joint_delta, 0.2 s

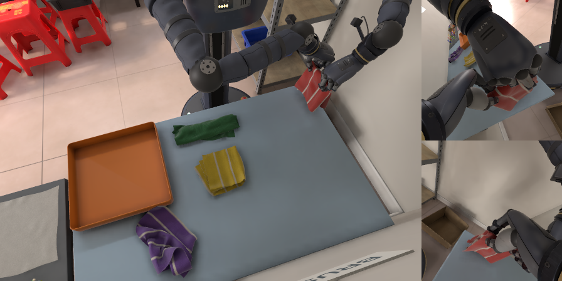R joints 74 -8 -93 97 63 -51 18, 306 264 154, 0 8 -100, -1 100 8, 1, tips 14 34 124, 24 51 126, 6 50 126, -10 43 56, -22 42 51. L joints 81 75 -92 116 110 -61 -58, 400 265 155, 0 8 -100, -1 100 8, 1, tips 15 -35 126, 25 -51 126, 7 -51 126, -10 -43 56, -22 -42 51. Torso joints 706. Base. Camera 829 -262 847, -44 10 -89, 28 96 -3

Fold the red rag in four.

R467477504508451480529499t502517494i498493497m499491495r500500500l501499500 L494538495532491497496499t502481494i497510496m499508496r499500500l501501500 B500500500
